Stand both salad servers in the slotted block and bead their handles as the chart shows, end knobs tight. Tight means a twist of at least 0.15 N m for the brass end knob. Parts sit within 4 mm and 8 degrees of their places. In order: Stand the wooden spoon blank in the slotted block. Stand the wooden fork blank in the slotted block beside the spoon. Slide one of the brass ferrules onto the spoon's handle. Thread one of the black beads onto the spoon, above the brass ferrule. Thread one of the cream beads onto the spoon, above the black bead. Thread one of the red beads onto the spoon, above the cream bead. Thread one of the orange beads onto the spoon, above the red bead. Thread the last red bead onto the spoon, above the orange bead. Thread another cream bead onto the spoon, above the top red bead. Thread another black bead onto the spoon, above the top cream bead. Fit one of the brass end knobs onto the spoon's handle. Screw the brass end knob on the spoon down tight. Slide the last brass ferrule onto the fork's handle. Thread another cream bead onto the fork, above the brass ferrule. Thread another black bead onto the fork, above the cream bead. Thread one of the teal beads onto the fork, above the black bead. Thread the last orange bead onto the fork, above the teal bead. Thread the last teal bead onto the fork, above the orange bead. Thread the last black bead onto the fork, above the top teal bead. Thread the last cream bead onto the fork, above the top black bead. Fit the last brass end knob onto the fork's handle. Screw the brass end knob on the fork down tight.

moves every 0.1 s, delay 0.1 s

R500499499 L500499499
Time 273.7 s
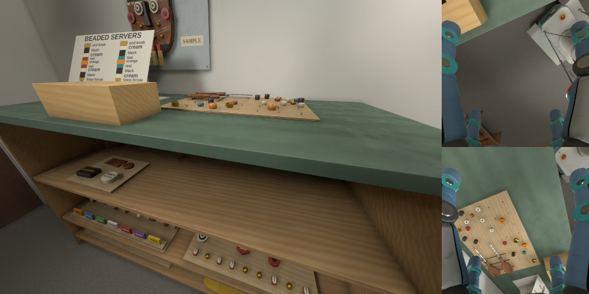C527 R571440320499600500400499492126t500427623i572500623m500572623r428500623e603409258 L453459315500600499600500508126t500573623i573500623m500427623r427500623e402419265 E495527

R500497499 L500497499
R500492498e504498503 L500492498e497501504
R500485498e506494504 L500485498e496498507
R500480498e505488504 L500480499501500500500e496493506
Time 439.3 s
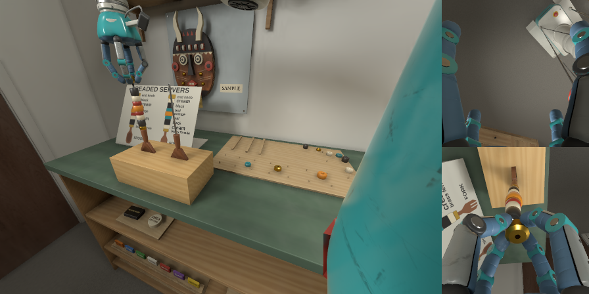C526 R441506354498600500402498479017t500486623i516500623m500517623r485500622e511462338 L402462258501600500567500575126t500573623i573500623m500427623r427500623e395437191 E451526

R502510502499503499500
hold
Rt500512493i482500491m500482491r515500492
Rt500504498i494500498m500493498r505500498
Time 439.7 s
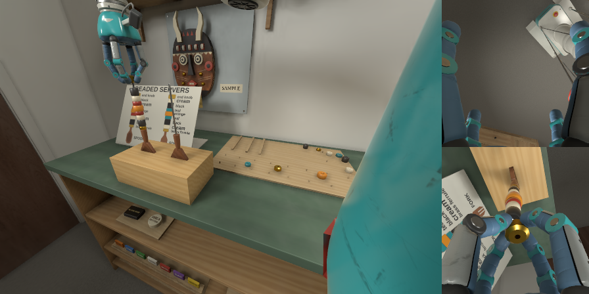C526 R441506354498600500401498490017t500486623i516500623m500517623r485500622e511462338 L402462258501600500567500575126t500573623i573500623m500427623r427500623e395437191 E451526

R502510501500501498500t500499500i501500500m500501500r499500500
Rt500498500i502500500m500502500r498500500
R501505501500496500500t500496500i503500499m500502499r497500500
R501498499500476501500t500495500i504500500m500504500r495500500
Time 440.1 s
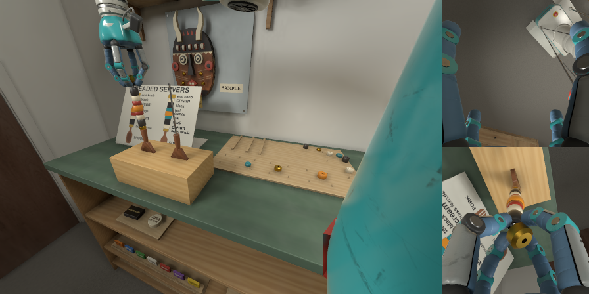C526 R441508354500600500400500491019t500485623i517500624m500518624r484500622e511463338 L402462258501600500567500575126t500573623i573500623m500427623r427500623e395437191 E451526

R501497498500456500500t500493500i505500500m500504500r495500501
R501498499500446500500t500495500i503500500
R500499500499444500500t500497500
R501499500500444500500r498500501
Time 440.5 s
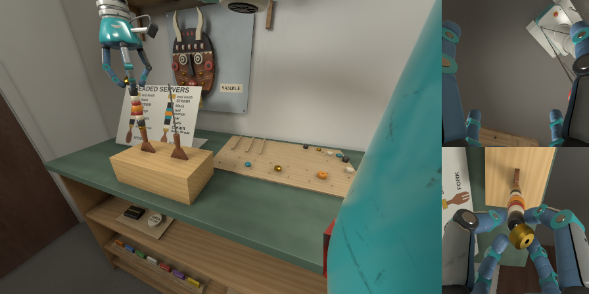C526 R441508354499600500420500440030t500478623i522500623m500522624r480500622e512464338 L403462258501600500567500575126t500573623i573500623m500427623r427500623e395437191 E451526

R501498499500444500500
R501498499500444500500
R500499499500444500500
R501499499500444500500
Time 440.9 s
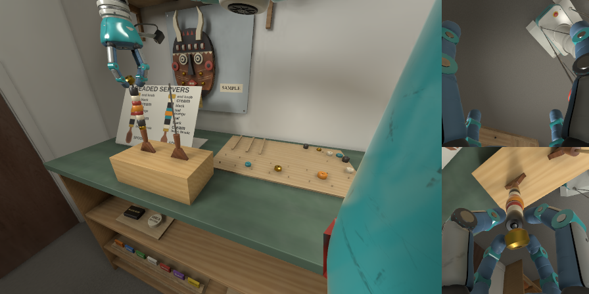C526 R441508354500600500491500400031t500478623i522500623m500522624r478500623e511464338 L402462258501600500567500575126t500573623i573500623m500427623r427500623e395437191 E451526

R501498499500445500500
R501498500500445500500
R501499500500444500500
R501499499499444500500
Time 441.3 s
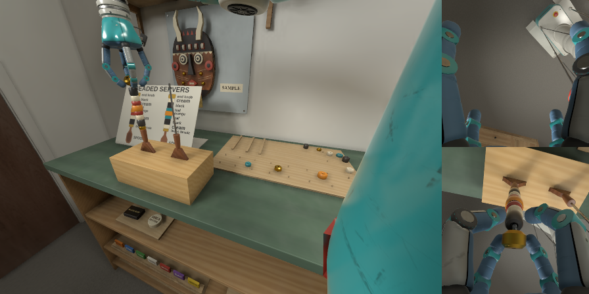C526 R441508354500600500567500426031t500478623i522500623m500522624r478500623e511464338 L402462258501600500567500575126t500573623i573500623m500427623r427500623e395437191 E451526

R501498499499444500500
R500498499500444500500
R501498499500444500500
R501498499500444500500
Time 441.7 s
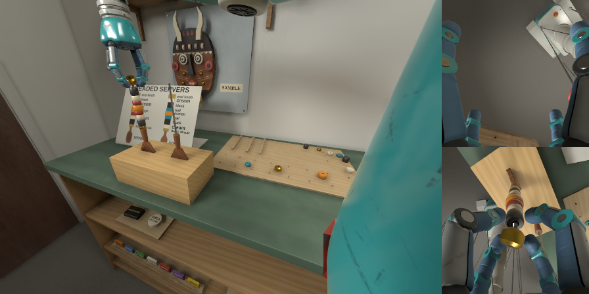C526 R441508354500600500600500500031t500478623i522500623m500522624r478500623e511465338 L402462258501600500567500575126t500573623i573500623m500427623r427500623e395437191 E451526

R501499500499444500500
R501499500499444500500
R501498499500444501500
R501498499500444501500
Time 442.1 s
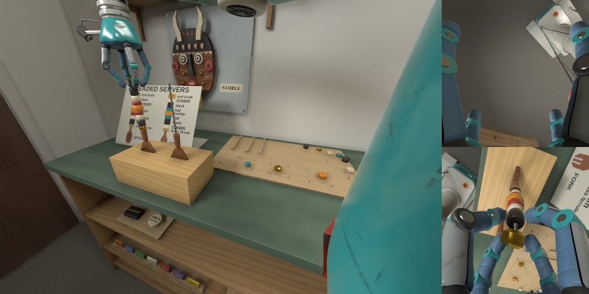C526 R441508354500600499567500574031t500478623i522500623m500522624r478500623e511465338 L402462258501600500567500575126t500573623i573500623m500427623r427500623e395437191 E451526

R501499499500444500500
R500499499500444500500
R500498499500444500500
R501498500500444500500
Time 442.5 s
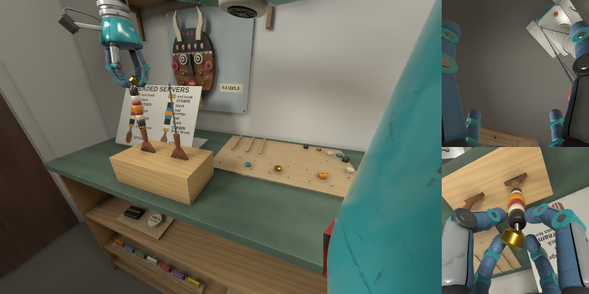C526 R441508354499600500480500598031t500478623i522500623m500522624r478500623e512465338 L402462258501600500567500575126t500573623i573500623m500427623r427500623e395437191 E451526

R501498499500444500500
R501498499500444500500
R501498499500448499500
R501499500500468499500
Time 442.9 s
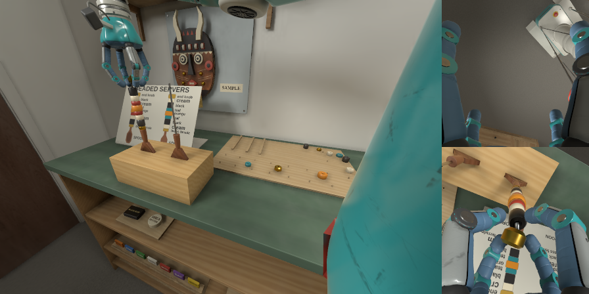C526 R441508354499600500414499552031t500478623i522500623m500522624r478500623e511465338 L402462258501600500567500575126t500573623i573500623m500427623r427500623e395437191 E451526

R500499499500488500500
hold
hold
Rt500505500i496500500m500495500r505500500
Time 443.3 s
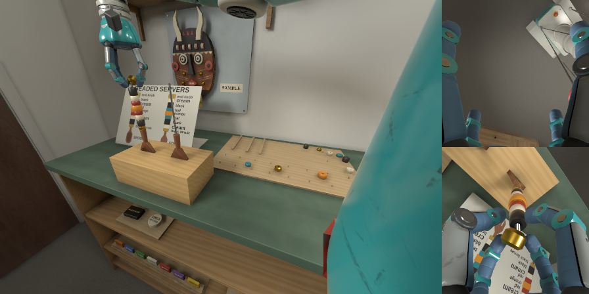C526 R441508354500600500406500534031t500478623i522500623m500522624r478500623e511465338 L402462258501600500567500575126t500573623i573500623m500427623r427500623e395437191 E451526

R501498500500501500500i495500500m500494500r506500500
Rt500506500i495500500
R501498499500504500500t500506500i495500500m500494499r507500499
R501498499500523500500t500505500i495500500m500494499r507500499
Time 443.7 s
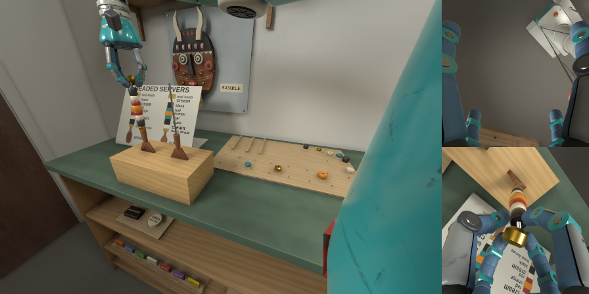C526 R441508354500600500406500535021t500483623i518500623m500518624r482500624e511465338 L402462258501600500567500575126t500573623i573500623m500427623r427500623e395437191 E451526

R501498499500543500500t500501500i495500500m500499500r501500500
R500498499500553500500i495500500m500499499
R500498499501555500500i495500500r499500499
R501499499501557500500i494500500
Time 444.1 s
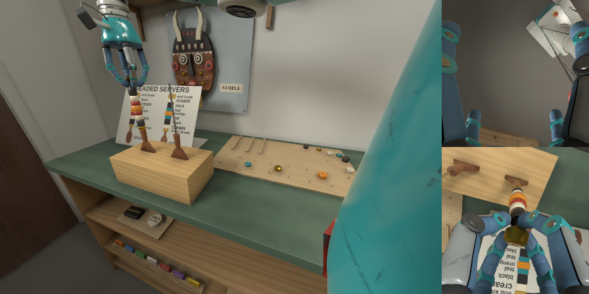C526 R441508354500600500454501589019t500484624i512500624m500517624r484500624e511465338 L402462258501600500567500575126t500573623i573500623m500427623r427500623e395437191 E451526

R501499499501557501500i496500499
R501498500500556501500t500507496i492500495m500491496r509500496
R501498500500556500500t500512494i486500491m500483492r518500492
R501498499500556500500t500515491i481500486m500478487r523500487
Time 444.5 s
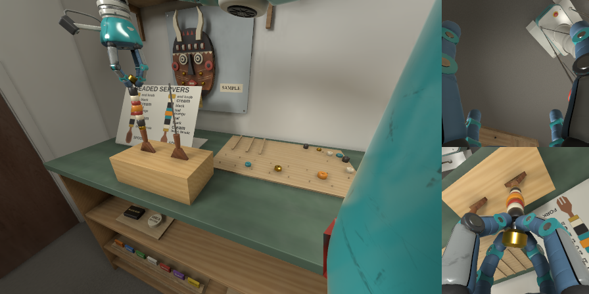C526 R441508354499600499526501597013t500487622i508500622m500514622r485500622e511465338 L402462258501600500567500575126t500573623i573500623m500427623r427500623e395437191 E451526

R501498498500555500500t500511494i485500490m500484490r517500490
R501498499500555500500t500508496m500490494
R501498499501556500500
R501498499501556500500
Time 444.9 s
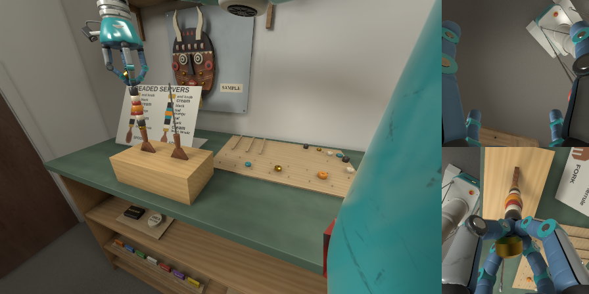C526 R441508354500600499589501546000t500493620i504500620m500506619r491500620e511465338 L402462258501600500567500575126t500573623i573500623m500427623r427500623e395437191 E451526

R501498499500556500500r515500491
R501498499500556500500
R500498499501556500500t500503498i492500495m500495497r509500495
R500498499501556500500
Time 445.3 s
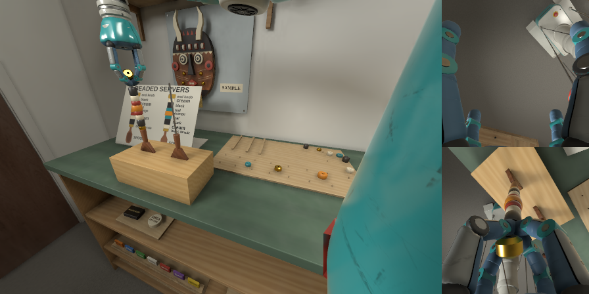C526 R441508354500600500590500456000t500493620i504500620m500506619r491500621e511464338 L402462258501600500567500575126t500573623i573500623m500427623r427500623e395437191 E451526

R501499499500556500500e500503500
R501499500500556500500i491500494m500494496r511500494
R501499500500556500500t500503498i492500495m500495497r510500494
R501498499501556500500i491500494m500494497r511500494
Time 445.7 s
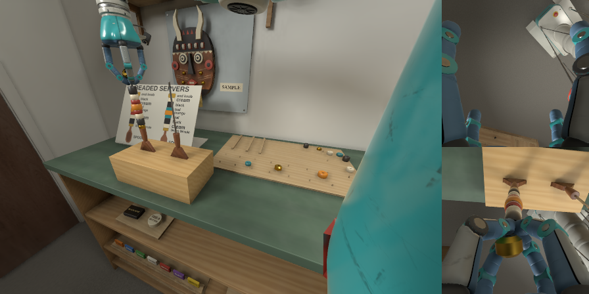C526 R441508354500600499538500407000t500493620i504500620m500506619r491500621e511464338 L402462258501600500567500575126t500573623i573500623m500427623r427500623e395436191 E451526

R501498499501556500500
R501499500500556500500i492500495m500495497r509500495
R501499500500556500500
R501498500500556500500t500505498i490500494m500493496r511500494
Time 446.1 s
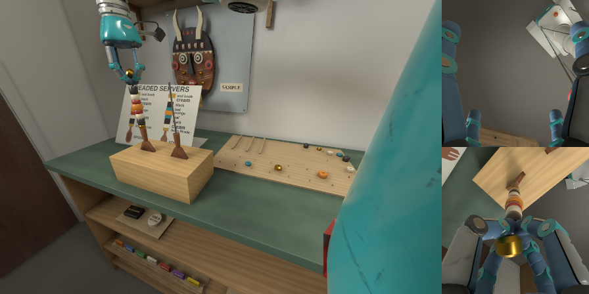C526 R441508354500600500457499410000t500492620i505500620m500506619r491500620e512463338 L402462258501600500567500575126t500573623i573500623m500427623r427500623e395436191 E451526

R501498500500556500500t500503499i491500495m500495497r509500495
R501498500500556500500
R501499500501552500500t500504498i489500493m500493496r512500493
R501499500501533500500t500505497i488500492m500490494r514500492
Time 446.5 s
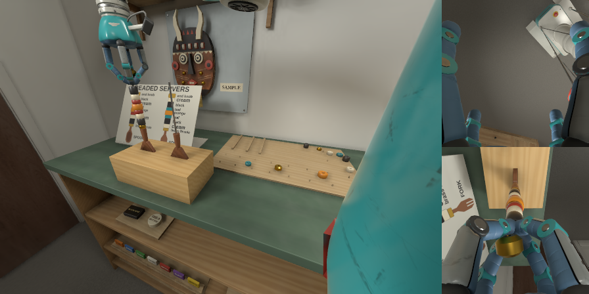C526 R441508354500600499404499471000t500493620i504500620m500506619r491500621e511463338 L402462258501600500567500575126t500573623i573500623m500427623r427500623e396436191 E451526

R502498500500513500500t500506496i486500490m500489493r515500490
hold
hold
Rt500504497i489500493m500492495r512500493
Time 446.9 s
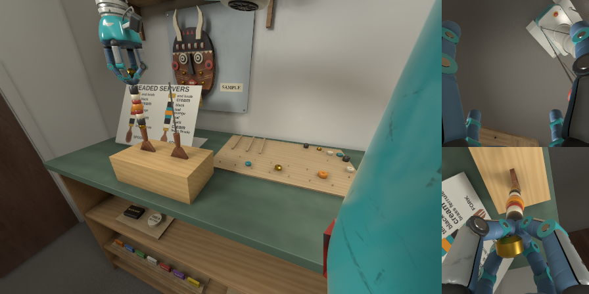C526 R441508353500600500400500491000t500493620i504500620m500506619r491500620e512463338 L402462258501600500567500575126t500573623i573500623m500427623r427500623e396436191 E451526

Rt500501499i496500498m500497498r504500498
Rt500499500i501500500m500501500r499500500
Rt500498500i502500500m500502500r498500500
Rt500497500i503500500m500503500r497500500
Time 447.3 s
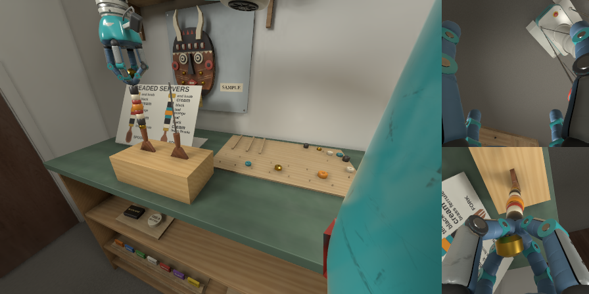C526 R441508354500600500400500490002t500492620i505500620m500507619r490500621e512463338 L402462258501600500567500575126t500573623i573500623m500427623r427500623e396436191 E451526

R501499500t500496500i504500500m500504500r496500500
Rt500486502i519500501m500516502r486500501
Rt500479503i527500502m500523504r480500502
Ri522500502m500519503r482500502
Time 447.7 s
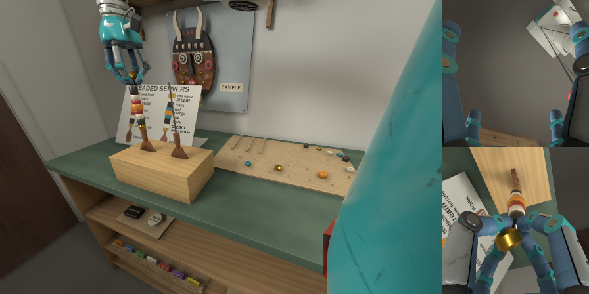C526 R441508354500600500400500490019t500483621i515500621m500516620r482500621e512463338 L402462258501600500567500575126t500573623i573500623m500427623r427500623e395436191 E451526

Rt500489501m500512502
hold
Rt500498500r498500500
hold
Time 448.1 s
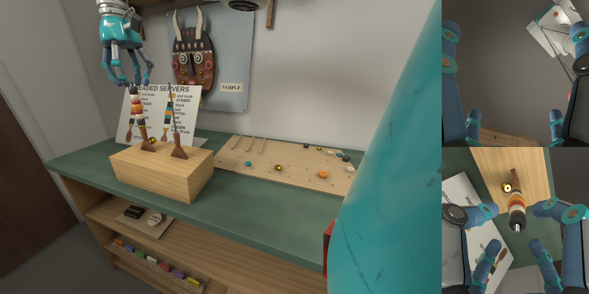C526 R441508354500600500400500490049t500468623i532500623m500531623r468500623e512463338 L402462258501600500567500575126t500573623i573500623m500427623r427500623e395436191 E451526

Rm500501500
Rt500499500
hold
hold
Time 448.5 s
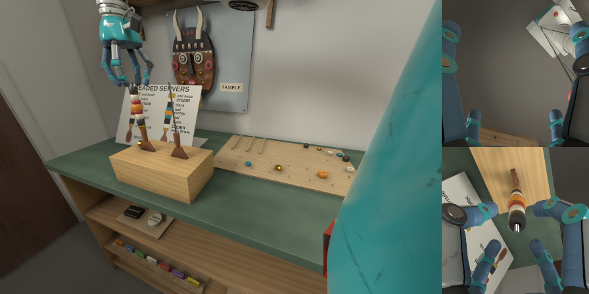C526 R441508354500600500400500490051t500467623i533500623m500532623r467500623e512463338 L402462258501600500567500575126t500573623i573500623m500427623r427500623e395436191 E451526

hold
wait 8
R501494500500490500500t500504500i496500500m500495500r505500500
R501489500500480500500
R500487499500474500500t500504500
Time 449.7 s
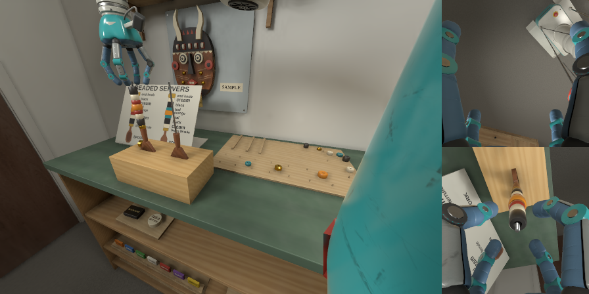C526 R441506354500600500402500480048t500469623i531500623m500531623r469500623e512462337 L402462258501600500567500575126t500573623i573500623m500427623r427500623e395436191 E451526

R500487498500470500500t500504500i496500500m500495500r505500500
R501487499500466500500t500504500
R501487499500464500500i496500500
R501487499500465500500m500496499r504500499
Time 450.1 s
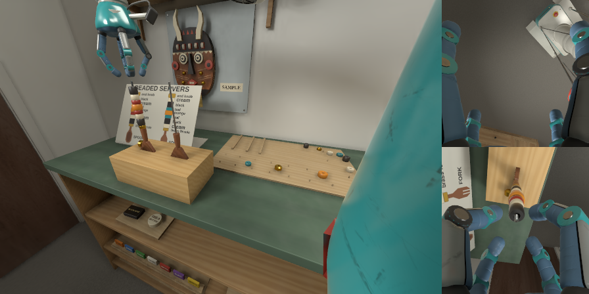C526 R441502354500600500421500438038t500474623i527500623m500525623r474500623e511460337 L402462258501600500567500575126t500573623i573500623m500427623r427500623e395436191 E451526

R501487499500467500500t500507498i490500497m500489496r511500496
R501488499500472500500t500501500i499500500m500498500r502500500
R500489499500477500500i501500501m500503501r498500501
R500492499500487500500
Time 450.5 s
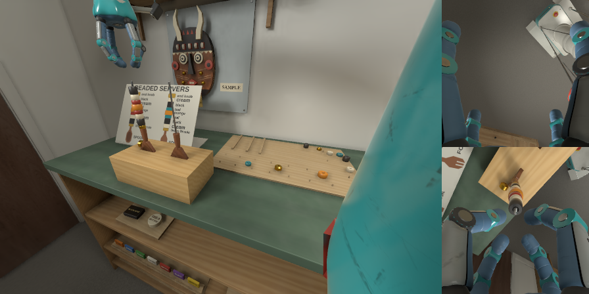C526 R441496354500600500460500408030t500477622i523500622m500521622r479500622e510458335 L402462258501600500567500575126t500573623i573500623m500427623r427500623e395436191 E451526

R501496499
hold
R501499500500500500500
hold
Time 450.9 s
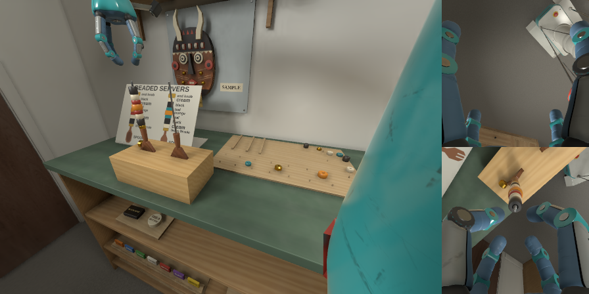C526 R441496354500600500464500407035t500476623i525500623m500525623r476500623e510457335 L402462258501600500567500575126t500573623i573500623m500427623r427500623e395436191 E451526

hold
B501500501
B504500510
B511500527
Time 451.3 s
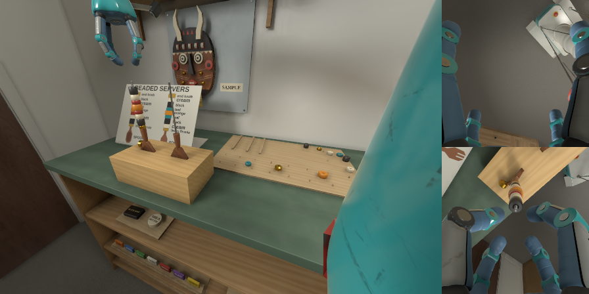C526 R441496354500600500464500407035t500476623i525500623m500525623r476500623e510457335 L402462258501600500567500575126t500573623i573500623m500427623r427500623e395436191 E451526

R499499499 L499499499 B518501545
B523502557
L498500499 B525504559
R500499499 B524506550
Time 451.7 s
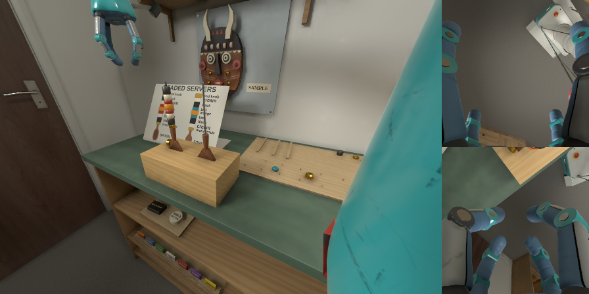C526 R441496354500600500464500407035t500476623i525500623m500525623r476500623e514457334 L402462258501600500567500575126t500573623i573500623m500427623r427500623e396436193 E451526

B519508529
R502498500 B512510506
R505497501 L504497501 B508512494
B513512495
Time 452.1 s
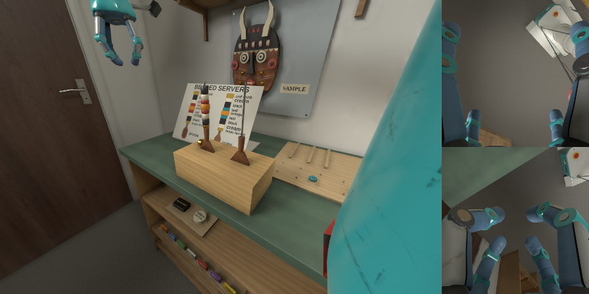C526 R441496354500600500464500407035t500476623i525500623m500525623r476500623e510457334 L402462258501600500567500575126t500573623i573500623m500427623r427500623e396436190 E451526

B527512500
L495502501 B540511499
R495503504500500499500 B548510498
B550509498
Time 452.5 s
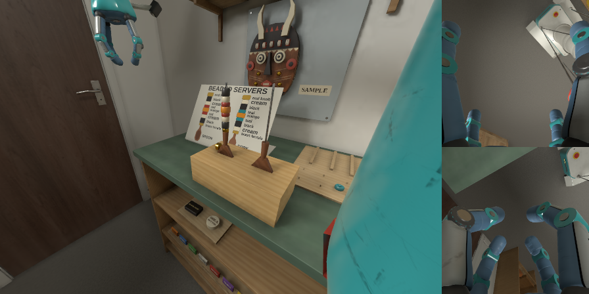C526 R441496354500600500464500407035t500476623i525500623m500525623r476500623e513457333 L402462258501600500567500575126t500573623i573500623m500427623r427500623e398436190 E451526

B547509495
B537509490
B523509485
hold
